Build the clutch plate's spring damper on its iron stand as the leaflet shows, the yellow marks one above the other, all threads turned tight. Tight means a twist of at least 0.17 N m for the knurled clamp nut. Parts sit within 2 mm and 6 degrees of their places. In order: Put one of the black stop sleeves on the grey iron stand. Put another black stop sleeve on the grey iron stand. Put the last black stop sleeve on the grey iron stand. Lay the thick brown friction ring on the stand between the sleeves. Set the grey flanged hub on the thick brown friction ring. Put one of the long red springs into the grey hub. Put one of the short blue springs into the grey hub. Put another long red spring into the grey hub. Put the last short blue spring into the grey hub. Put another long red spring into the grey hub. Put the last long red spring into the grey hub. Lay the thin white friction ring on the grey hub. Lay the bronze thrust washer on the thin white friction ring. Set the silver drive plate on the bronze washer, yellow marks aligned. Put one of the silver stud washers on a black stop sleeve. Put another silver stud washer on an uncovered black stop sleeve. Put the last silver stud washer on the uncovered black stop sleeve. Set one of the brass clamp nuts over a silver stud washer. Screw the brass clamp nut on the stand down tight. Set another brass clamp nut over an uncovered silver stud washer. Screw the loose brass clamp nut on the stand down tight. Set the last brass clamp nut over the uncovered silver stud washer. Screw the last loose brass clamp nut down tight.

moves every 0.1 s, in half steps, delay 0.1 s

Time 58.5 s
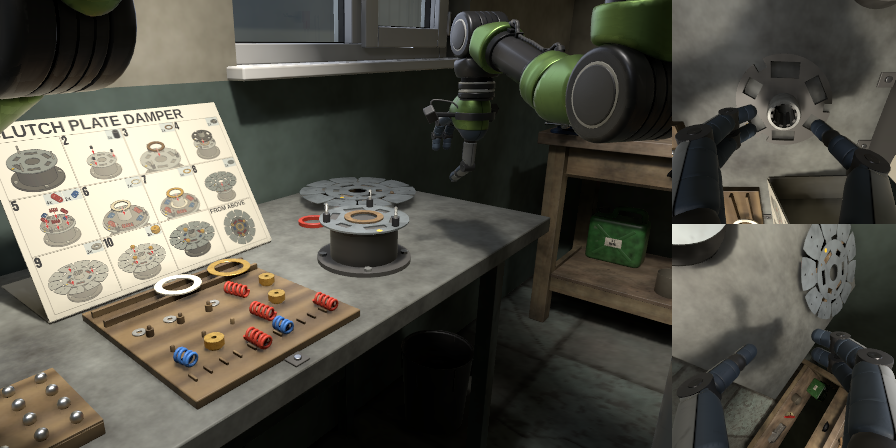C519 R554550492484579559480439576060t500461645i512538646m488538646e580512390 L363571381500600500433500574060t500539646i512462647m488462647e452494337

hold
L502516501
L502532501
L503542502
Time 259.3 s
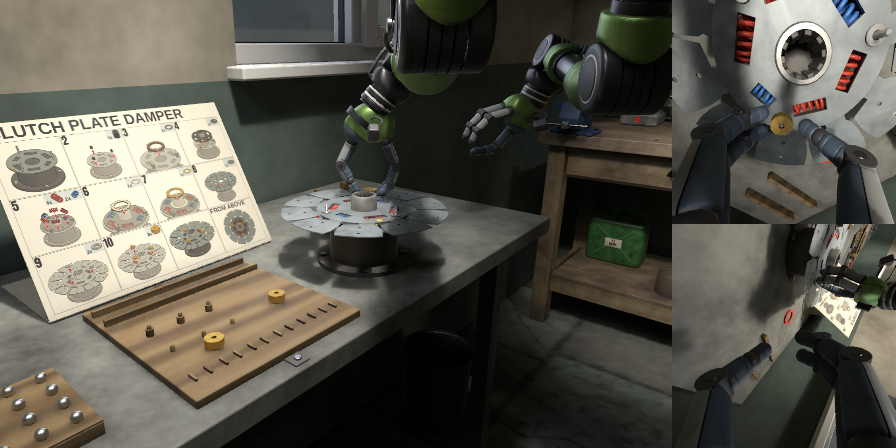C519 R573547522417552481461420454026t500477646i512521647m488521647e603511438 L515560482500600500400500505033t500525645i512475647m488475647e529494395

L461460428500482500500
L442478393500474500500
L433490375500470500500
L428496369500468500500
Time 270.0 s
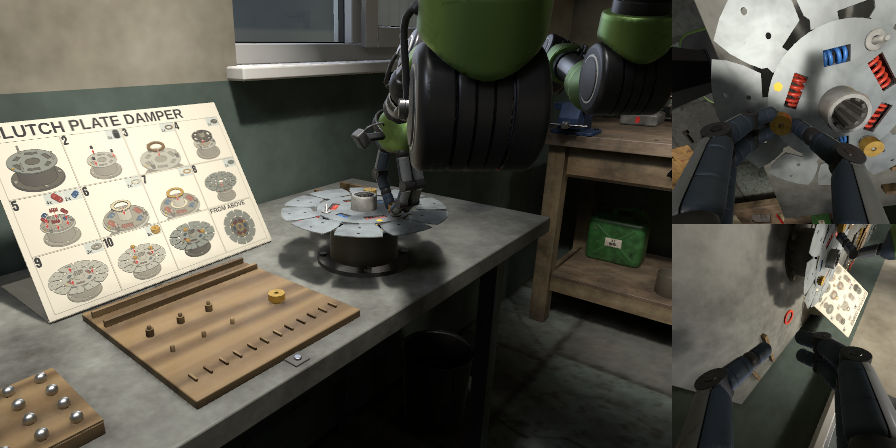C519 R574547522416552481461420454026t500477646i512521647m488521647e603511438 L524560455500600500451500587014t500515645i512484646m488484646e528511353

hold
hold
hold
hold
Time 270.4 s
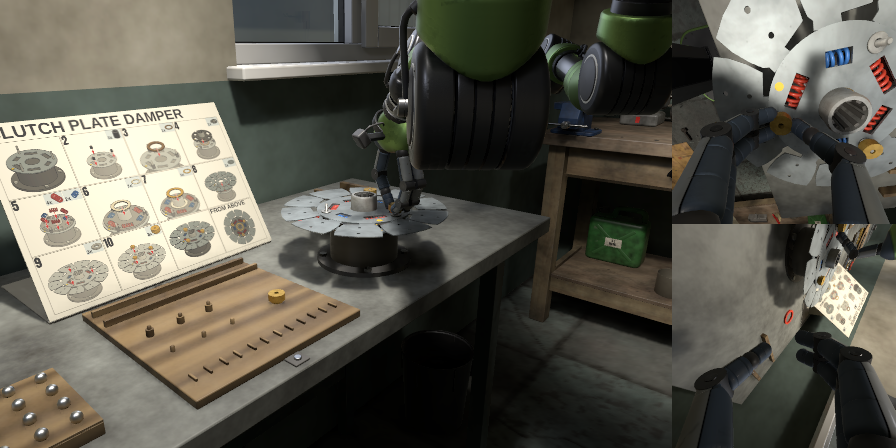C519 R573547522417552481461420454026t500477646i512521647m488521647e603511438 L524560455500600499448501585014t500515645i512484646m488484646e528511354

Lt500494498i500506498m500505498
Lt500499500i500501500m500501500
Lt500501500i500499500m500499500
Lt500502500i500497500m500497500
Lt500503500i500496500m500496500
L500500497t500507500i500494500m500494500
Lm500494500
Li500497500m500497500
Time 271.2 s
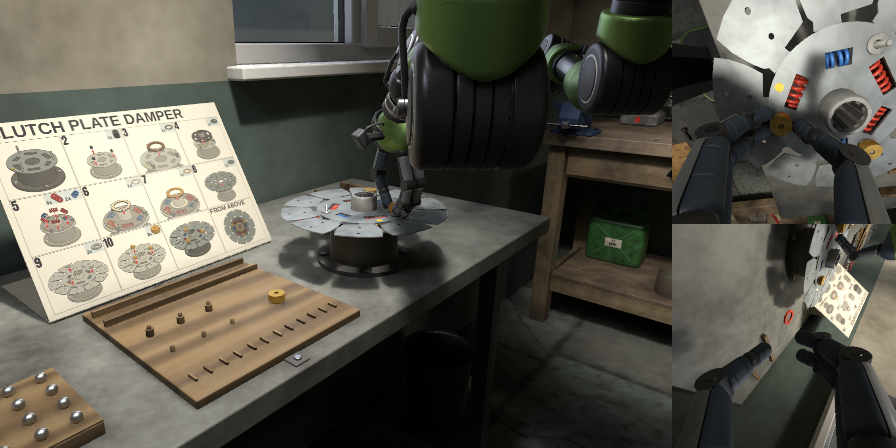C519 R573547522417552481461420454026t500477646i512521647m488521647e603511438 L524560455500600499448501585026t500521645i512479646m488479646e528511354

Lt500502500
hold
L502498494
L508498486502500501500
L523498477
L546500478
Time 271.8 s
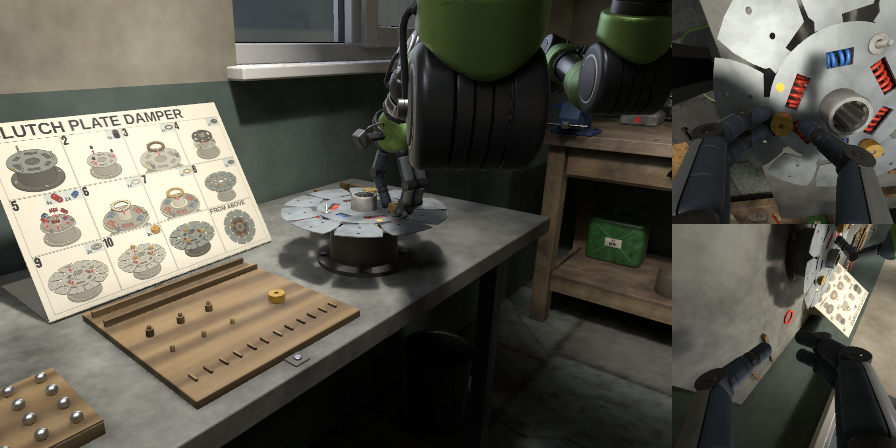C519 R573547522417552481461420454026t500477646i512521647m488521647e603511438 L524560454500600500448500585031t500524645i512477646m488476646e528511353

L557500471
L554500451
L527502434t500494499
L488502432t500493499
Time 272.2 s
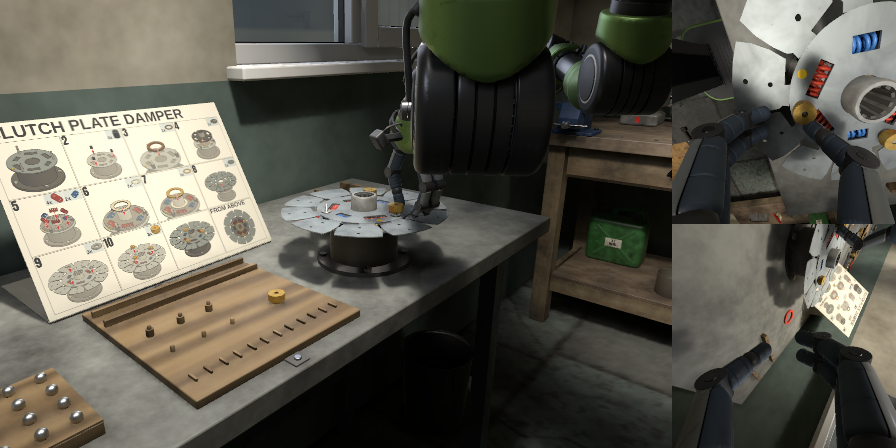C519 R573548522417552481461420454026t500477646i512521647m488521647e603511438 L532560451500600500448499585036t500530646i512477646m488476646e529511350

L456500452t500494499
L438500491t500498499
L448500530t500501500
L477500558
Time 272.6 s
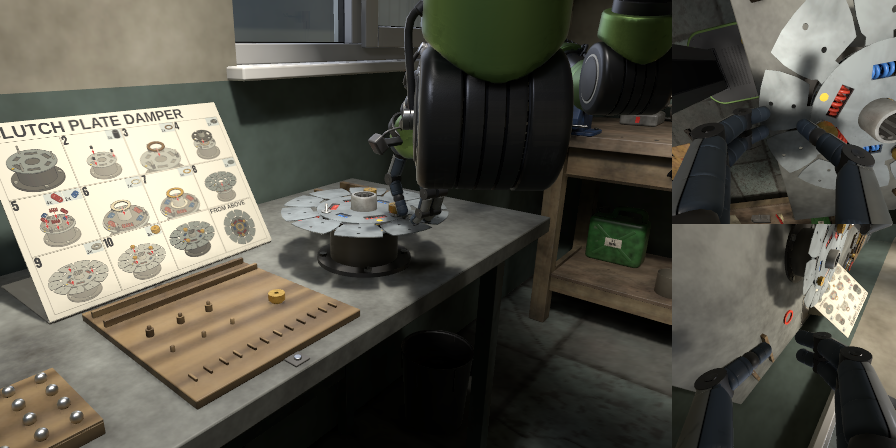C519 R573547521417552481461420454026t500477646i512521647m488521647e603511438 L528560443500600500448500585029t500522645i512477646m488476646e527512342

L512498558
L547498540t500505501
L570496515t500508502
L573498474
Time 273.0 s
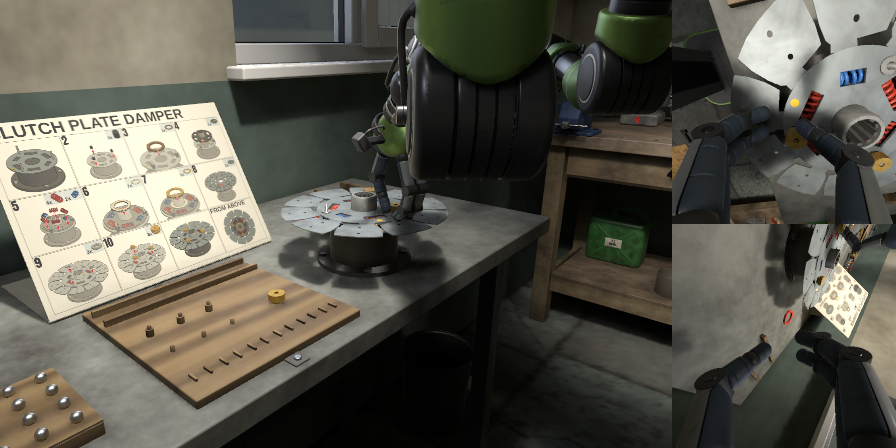C519 R572547521417552481461421454026t500477646i512521647m488521647e603511438 L524560450499600500446500584034t500527646i512477646m488476646e528512350

L542500441t500493499
L497500431t500490498
L457500448t500490498
L434500486t500494499
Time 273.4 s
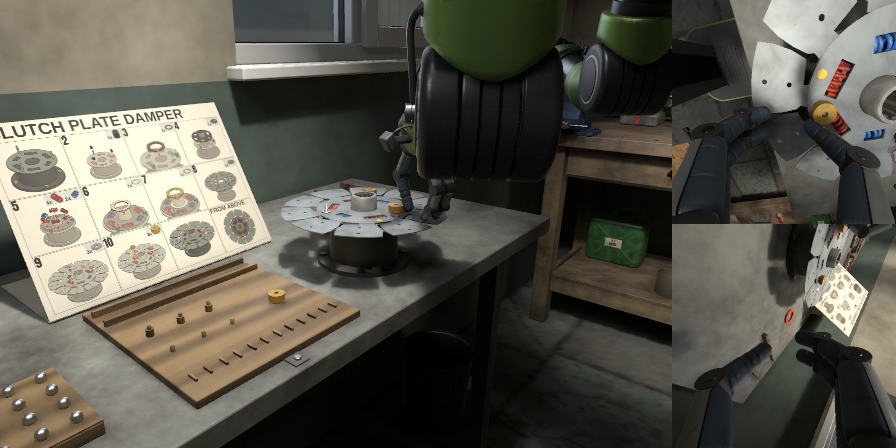C519 R575548522416551481461420454026t500477646i512521647m488521647e603511438 L534560446499600500448499585034t500528646i512477646m488476646e528512345

L445500528t500499500
L475500560
L513500561500500500500
L549498542t500503501
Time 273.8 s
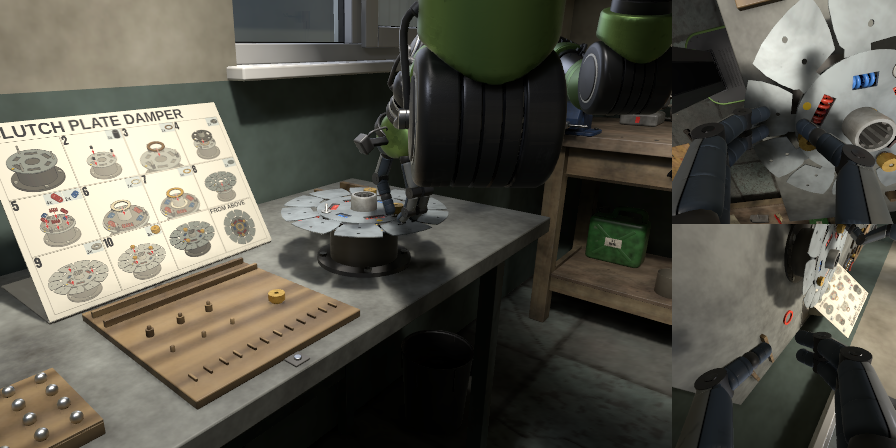C519 R573547521417552481461421454026t500477646i512521647m488521647e603511438 L524560446500600500447500585028t500522645i512477646m488476646e527512346

L571496511t500504501
L567500464
L536500436t500493499
L492500430t500492499
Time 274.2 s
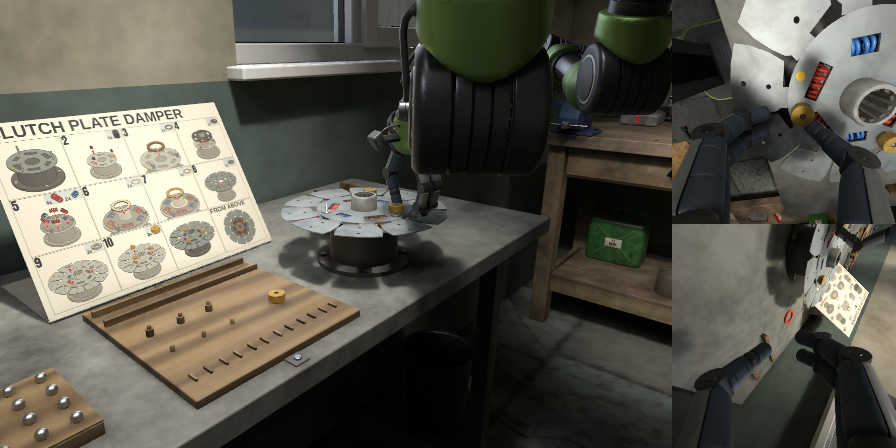C519 R573548522417552481461420454026t500477646i512521647m488521647e603511438 L531560451500600500447500585038t500531647i512477646m488476646e528511350

L456500449t500492499
L438500489t500496499
L448500530t500500499
L477500558t500502500
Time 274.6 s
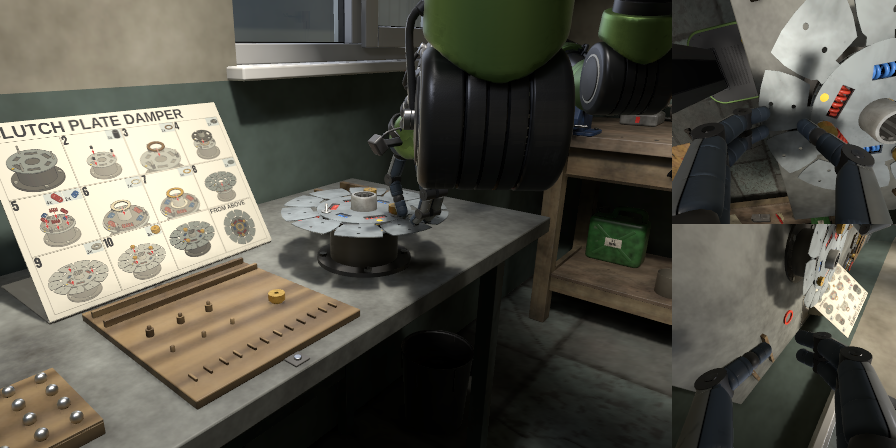C519 R573547521417552481461420454026t500477646i512521647m488521647e603511438 L528560443500600500448500585029t500523645i512477646m488476646e527512342

L514500560
L547498540t500505501
L571496511t500505501
L567500467t500497500
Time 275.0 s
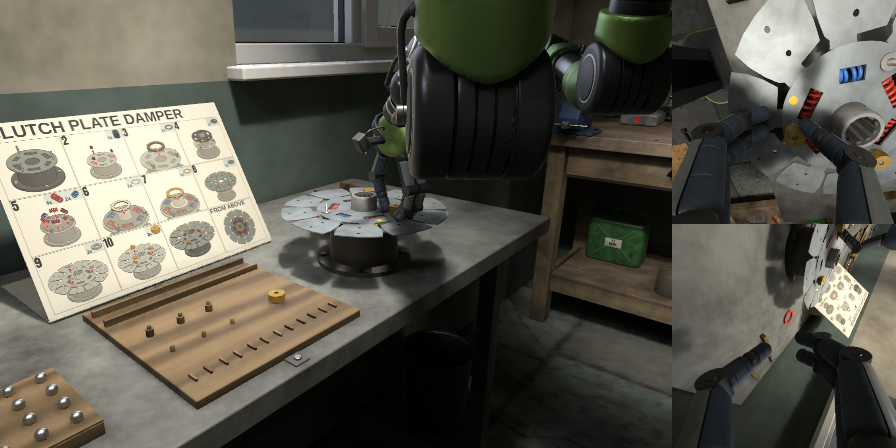C519 R572547522417552481461421454026t500477646i512521647m488521647e603511438 L525560451500600500447500585035t500529646i512477646m488476646e528511350

L537500438t500493499
L495500429t500491499
L457500448t500491499
L436500487t500495499
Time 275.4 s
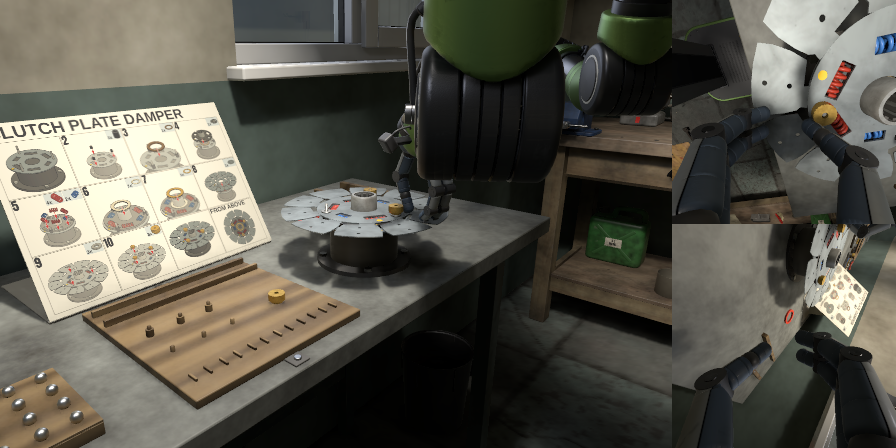C519 R574548522416552481461420454026t500477646i512521647m488521647e603511438 L533560446500600500448500585033t500526646i512477646m488476646e528512345

L446500529t500499500
L475500560t500502500
L514500560
L547498540
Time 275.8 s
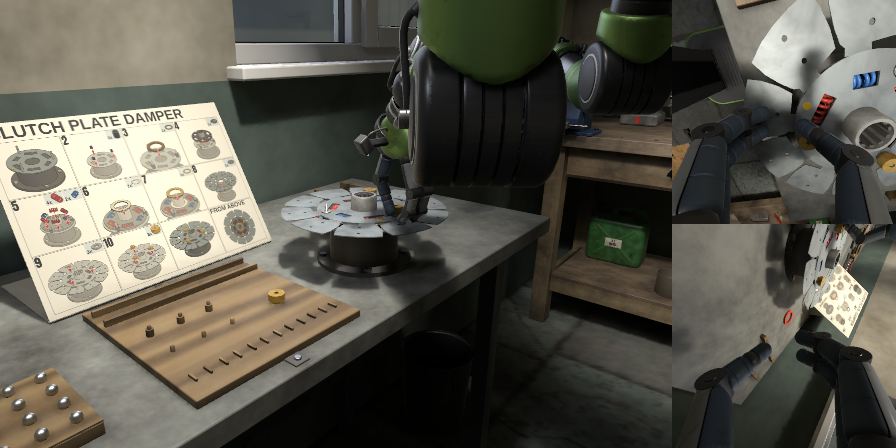C519 R573547521417552481461421454026t500477646i512521647m488521647e603511438 L524561446500600500447500585028t500521645i512477646m488476646e527512346

L571496511t500504501
L566500466
L536500436t500493499
L493500428t500492498
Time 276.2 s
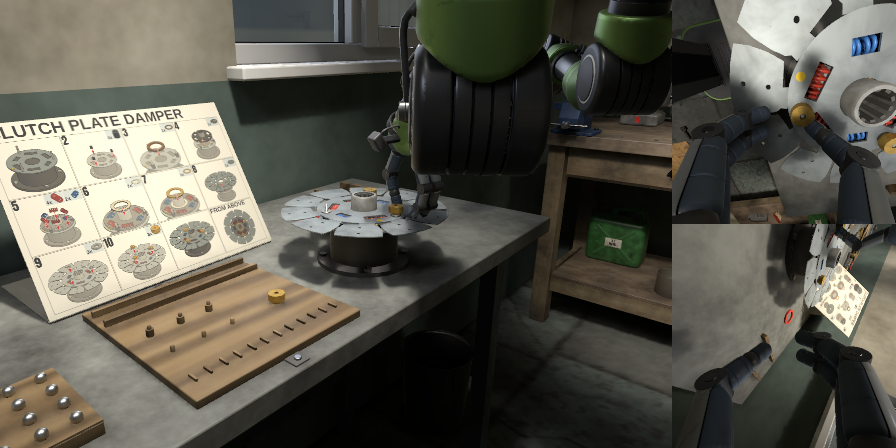C519 R573548522417552481461420454026t500477646i512521647m488521647e603511438 L531561451500600500447500585038t500531647i512477646m488476646e528511350

L457500448t500492498
L438500489
L446500529t500500501
L477500558t500502501
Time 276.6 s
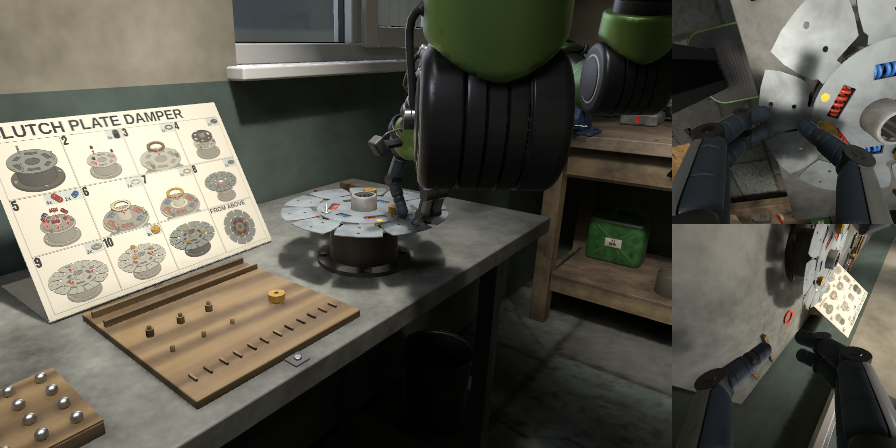C519 R573547521417552481461420454026t500477646i512521647m488521647e603511438 L528561443500600500448500585029t500523645i512477646m488476646e527512342

L501500560
L512498546t500504501
Lt500504500
L512498507
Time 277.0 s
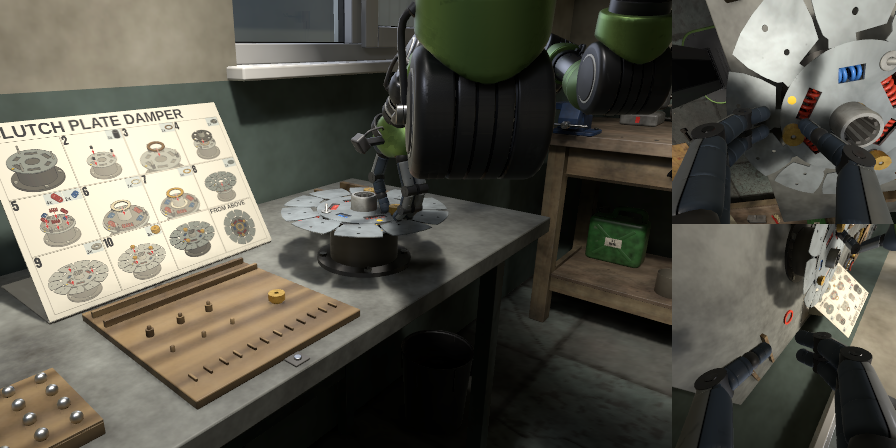C519 R573547522417552481461421454026t500477646i512521647m488521647e603511438 L524561451500600500447500585032t500526646i512477646m488476646e528511350

hold
Lt500498500
hold
Lt500497500
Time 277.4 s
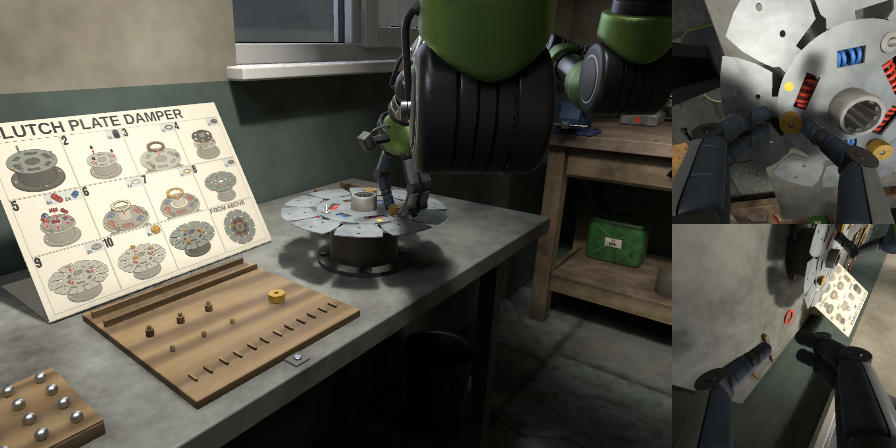C519 R574547522416552481461420454026t500477646i512521647m488521647e603511438 L526561453500600500448500585034t500527646i512477646m488476646e528511351

L512500494
L536498490t500496499
L552498477
L552498452
